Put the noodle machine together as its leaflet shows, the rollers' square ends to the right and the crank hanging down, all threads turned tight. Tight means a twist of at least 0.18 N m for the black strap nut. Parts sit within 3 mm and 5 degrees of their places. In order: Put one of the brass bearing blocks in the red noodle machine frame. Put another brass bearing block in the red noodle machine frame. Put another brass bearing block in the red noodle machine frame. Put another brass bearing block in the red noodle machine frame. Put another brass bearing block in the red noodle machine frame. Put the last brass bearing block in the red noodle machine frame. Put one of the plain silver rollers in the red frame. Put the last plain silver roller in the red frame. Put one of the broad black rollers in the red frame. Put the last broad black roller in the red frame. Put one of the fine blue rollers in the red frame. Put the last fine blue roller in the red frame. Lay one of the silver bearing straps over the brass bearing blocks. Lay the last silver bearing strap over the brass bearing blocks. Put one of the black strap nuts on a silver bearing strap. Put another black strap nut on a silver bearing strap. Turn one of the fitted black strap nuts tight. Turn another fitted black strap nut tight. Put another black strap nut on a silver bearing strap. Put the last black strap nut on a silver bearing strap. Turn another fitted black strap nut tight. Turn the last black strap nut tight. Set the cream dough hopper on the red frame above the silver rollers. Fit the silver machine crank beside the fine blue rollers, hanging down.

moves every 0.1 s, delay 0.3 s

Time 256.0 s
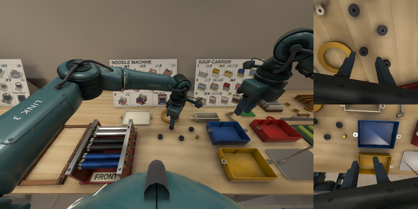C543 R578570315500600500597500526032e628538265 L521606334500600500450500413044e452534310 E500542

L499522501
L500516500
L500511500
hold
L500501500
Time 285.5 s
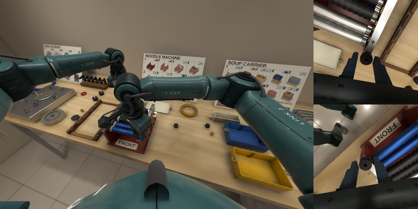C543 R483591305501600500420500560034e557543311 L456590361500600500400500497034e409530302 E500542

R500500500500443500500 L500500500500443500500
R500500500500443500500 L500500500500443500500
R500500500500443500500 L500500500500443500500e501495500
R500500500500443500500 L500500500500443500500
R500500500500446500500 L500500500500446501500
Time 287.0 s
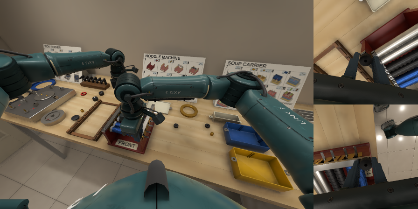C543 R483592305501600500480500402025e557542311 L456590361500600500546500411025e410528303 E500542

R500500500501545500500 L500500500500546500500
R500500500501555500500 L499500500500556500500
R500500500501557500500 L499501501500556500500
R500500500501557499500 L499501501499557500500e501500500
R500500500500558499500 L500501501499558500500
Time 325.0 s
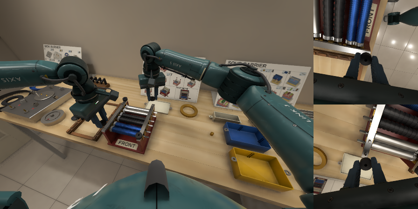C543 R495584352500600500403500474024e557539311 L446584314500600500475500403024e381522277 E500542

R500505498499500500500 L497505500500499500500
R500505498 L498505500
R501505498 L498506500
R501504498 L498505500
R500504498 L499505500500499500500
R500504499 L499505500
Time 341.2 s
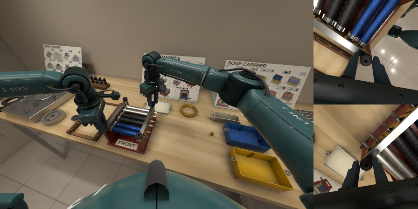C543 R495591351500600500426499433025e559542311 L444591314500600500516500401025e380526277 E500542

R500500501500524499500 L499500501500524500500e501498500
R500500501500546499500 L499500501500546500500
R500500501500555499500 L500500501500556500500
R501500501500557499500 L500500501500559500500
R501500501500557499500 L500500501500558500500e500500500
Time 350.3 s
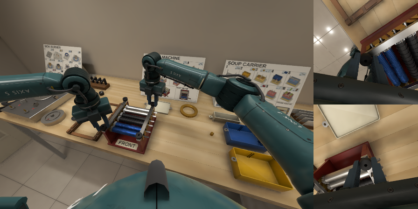C543 R495592351499600499585500448025e558547310 L444592314500600500592500539025e380530277 E500542

R500500501499553499510 L500501500500553500510
R500500501499533499509 L500500500500533500509
R500500500499512499500 L500500500500512500500
R500500499500502500500 L500500500
R500500499500496500500 L500500500500496500500e502496501
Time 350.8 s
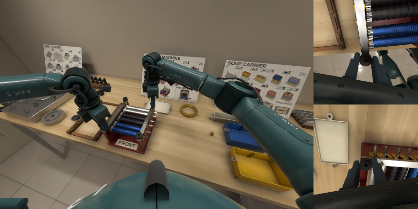C543 R495592351499600500497500400031e558549310 L444592314500600500578500438031e379531277 E500542

R500500500500476500500 L500500500500476501500e500495500
R499500500500454501500 L500500500500454500500
R499500500500444501500 L500500500500444500500
R500500500501443501500 L500500500500443500500e499497499
R500500500501443501500 L500500500500443500500
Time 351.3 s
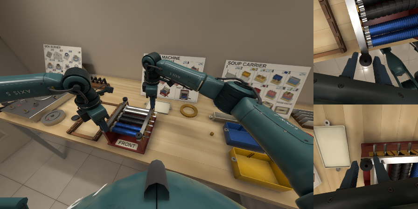C543 R495592351500600499500499400034e557549310 L444592314500600500581500441034e380530277 E500542

R501500500501443501500 L500500500500442500500
R500500500500443500500 L500500500500443500500
R500500500500442500500 L500500500500442500500e501496500
R500500500500443501500 L500500500500443500500
R500500500500443501500 L500500500500443500500
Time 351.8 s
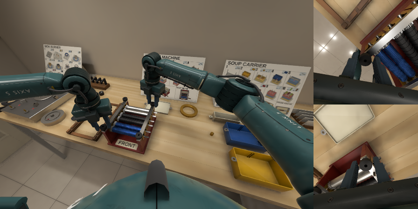C543 R495592351499600500587500451034e558547310 L444592314500600500591500542034e380530277 E500542

R500500500501444501500 L500500500500443500500
R500500500501443501500 L500500500501442500500e501497500
R500499500500443501500 L500500500501443500500
R500500500500443501500 L500500500500443500500
R500500500500442501500 L500500500500442500500e500498500
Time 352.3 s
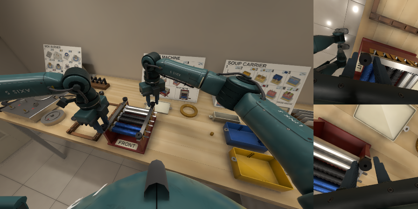C543 R495592351500600500584500554034e558545310 L444592314500600500506500600034e380529277 E500542

R500500500500443501500 L500500500500443500500
R500500500500443501500 L500500500500443500500
R500500500501444501500 L500500500500442500500e501496500
R500500500501443501500 L500500500500442500500
R501500500500442500500 L500500500500442500500
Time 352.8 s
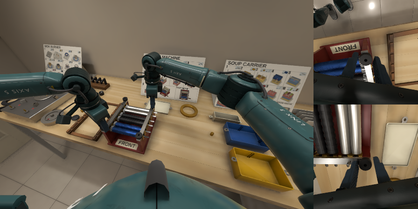C543 R495592351500600499492501600034e558544311 L444592314500600500415500552034e380528277 E500542

R500500500500443500500 L500500500500443500500
R499500500500443501500 L500500500500443500500e501496500
R500500500500443501500 L500500500500442500500
R501500500501443501500 L500500500500443500500
R500500500501442501500 L500500500500442500500
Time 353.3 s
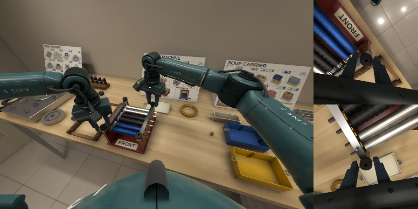C543 R495592351500600499409500541034e558543311 L444591314500600500414500449034e380527277 E500542

R500500500500447501500 L500500500500446501500e501496501
R500500500500467500500 L500500500500467501500
L500500500500488500500
hold
R500500500500500500500
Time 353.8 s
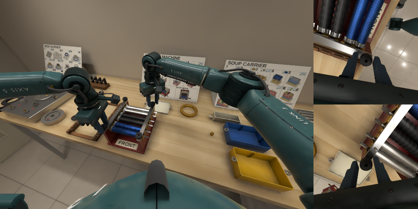C543 R495592351499600499419499441034e559542311 L444592314500600500502500400034e380526277 E500542

R500500500
R500500500500500500466 L500500500500501500466
hold
L500500500500500500500
hold
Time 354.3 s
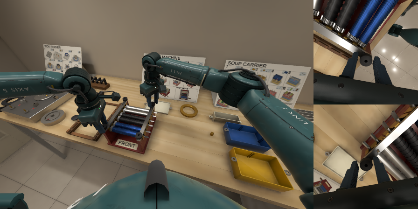C543 R495592351500600499426499433033e558542311 L444592314500600500513500401034e380525277 E500542

R500500501500504500500 L500500501500503500500
R500500501500524500500 L500500501500521500500
R500500501500546499500 L500500501500541500500
R500500501499555499500 L500500501500550500500e500500500
R500500501499556499500 L500500501500551500500
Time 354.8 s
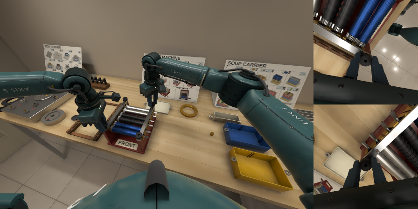C543 R495592351500600500422499438025e558542311 L444592314500600500507500400024e380526277 E500542

R501500501500557499500 L500500501500551500500
R501500501500557499500e500505500 L500500501500551500500
R501500501500557499500 L500500501500552500500
R501500501499557498500 L500500501500552500500e500500500
R501500501499558498500 L500500501500551500500
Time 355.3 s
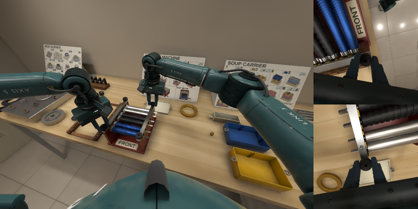C543 R495592351499600499411499545025e559543311 L444592314500600500418500442024e380527277 E500542

R501500501499557499500 L500500501500551500500
R501500501499558499500 L500500501500552500500
R501500501499558499500 L501500501500552500500e500499500
R501500500499557499500 L501500501500551500500
R501500500499557499500 L501500501500552500500
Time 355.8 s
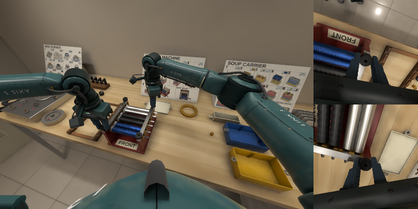C543 R495592351499600500486500599025e559544311 L444592314500600501403500525024e380528277 E500542

R501500500499558499500 L501500501500552501500
R501500500499554499510 L501500501500548501500
R501500500499533499509 L501500501500530500500e500498500
R500500500499512500500
hold
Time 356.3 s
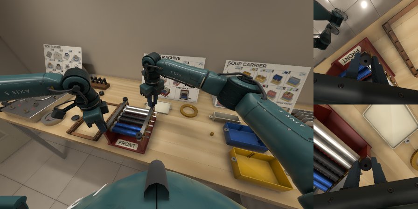C543 R495592351500600500580500560025e559545311 L444592314500600500465499594024e380529277 E500542

R500501500500498500500 L501500501500500500500
R500501500500484500500
R500500500500470500500
R500500501500464501500
R500500501500466501466
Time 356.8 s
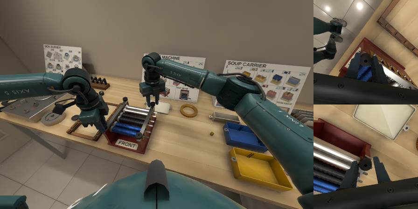C543 R495593351500600500586500551034e558545311 L444592314500600501482499598024e380528277 E500542

R501500501500479500500
R500500500500492500500
hold
hold
hold
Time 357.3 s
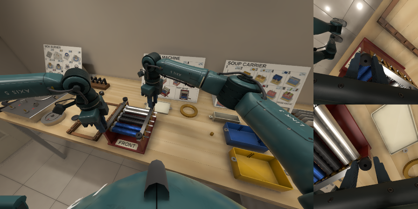C543 R495592351500600499554501584034e558545311 L444592314500600501482499598024e380528277 E500542

hold
hold
R501500501500502500500
R501500501500510500500
R500500501500517500500
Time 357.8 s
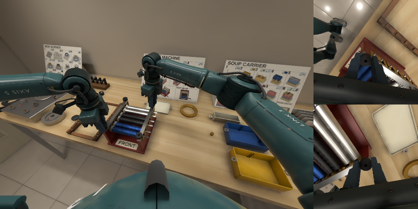C543 R495592351500600499554501584025e558545311 L444592314500600501482499598024e380528277 E500542

R500500501500513500500
hold
hold
R501500501500519499500
R501500501500537499500
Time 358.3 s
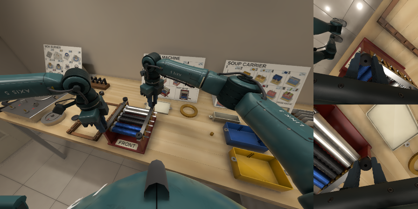C543 R495592351499600499568501573025e558545311 L444592314500600501482499598024e380528277 E500542

R501500501500544499500
R501500501500545499500e498505500
R501500501499545499500
R500500501499545499500
R500500501500545499500
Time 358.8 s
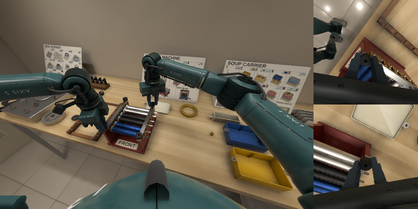C543 R495592351499600500595501530025e558545311 L444592314500600501482499598024e380528277 E500542

R501501501500543499500
R500500500500492500500 L500500500500500500500
hold
hold
hold
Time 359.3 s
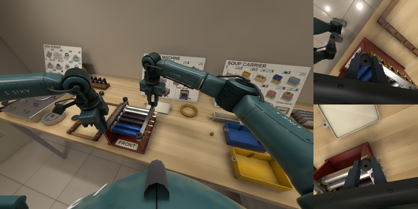C543 R495592351500600500595500468024e558547310 L444592314500600501483499598024e380528277 E500542

hold
R500500500500507500500
R500500500500512500500
R500500500500509500500
R500500500500504500500
hold
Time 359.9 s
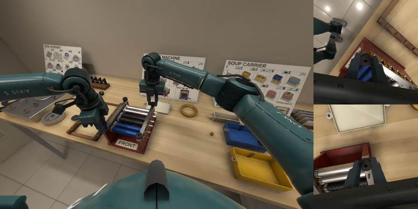C543 R495592351500600500596500472024e558547310 L444592314500600501483499598024e380528277 E500542

hold
hold
R500500500500501500510
hold
hold
hold
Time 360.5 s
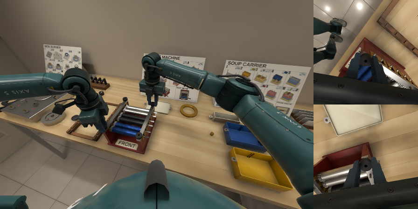C543 R495592351500600500594500467024e558547310 L444592314500600501483499598024e380528277 E500542

R500500500500496500500
R500500500500488500500
R500500500500487500466
hold
hold
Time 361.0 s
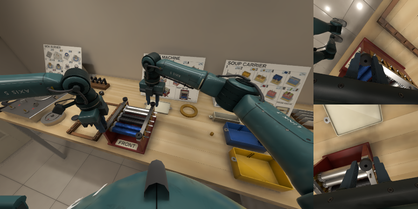C543 R495592351500600500596500471034e558547310 L444592314500600501483499598024e380528277 E500542

hold
hold
hold
R500500500500503500500
R500500500500510500500
R500500500500512500500
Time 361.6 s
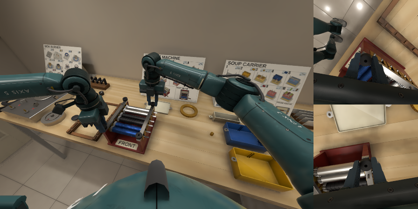C543 R495592351500600500598500480025e558547310 L444592314500600501483499598024e380528277 E500542

hold
hold
hold
hold
hold
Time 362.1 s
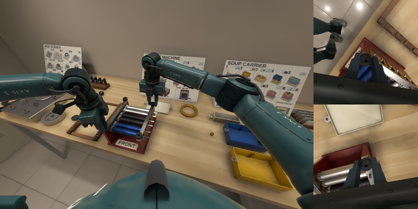C543 R495592351500600500595500469024e558547310 L444592314500600501483499598024e380528277 E500542

R500500500500501500510
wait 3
R500500500500496500500
R500500500500488501500
R500500500500487501466
hold
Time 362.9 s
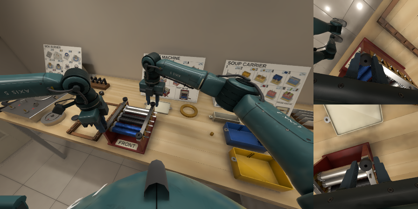C543 R495592351500600500595500469034e558547310 L444592314500600501483499598024e380528277 E500542

hold
hold
hold
hold
R500500500500503499500
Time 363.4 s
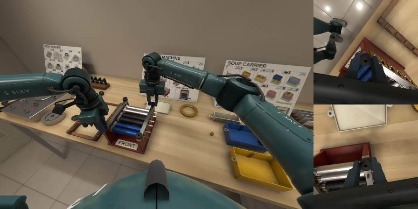C543 R495592351499600500598501482025e558547310 L444592314500600501483499598024e380528277 E500542

R500500500500510499500
R500500500500512500500
hold
hold
hold
hold
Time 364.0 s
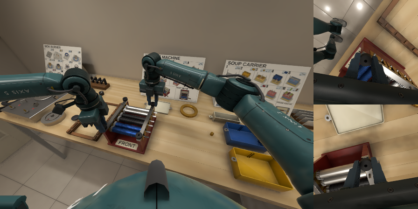C543 R495592351500600500596500471025e558547310 L444592314500600501482499598024e380528277 E500542

hold
R500500500500501500510
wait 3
R500500500500496500500
R500500500500488500500
R500500500500487500466
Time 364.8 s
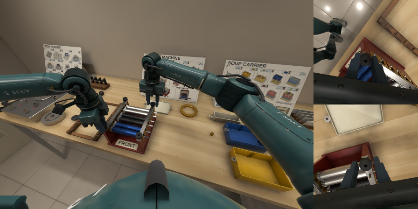C543 R495592351500600500595500470034e558547310 L444592314500600501482499598024e380528277 E500542

hold
hold
hold
R500500500500503500500
R500500500500510500500
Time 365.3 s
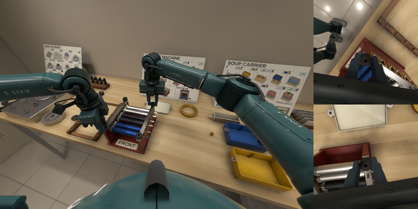C543 R495592351500600500599500483026e558546310 L444592314500600501482499598024e380528277 E500542

R500500500500511500500
hold
R500500500499503500500
hold
R500500500500501500500
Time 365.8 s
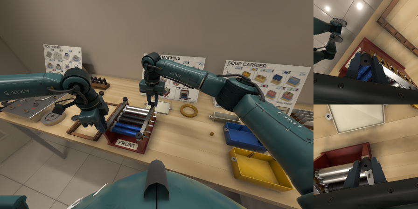C543 R495592351500600500596500473025e558547310 L444592314500600501482499598024e380528277 E500542

hold
hold
R500500501500517500500
R500500501500535500500
R500500500500542500500
R500500500500498500500
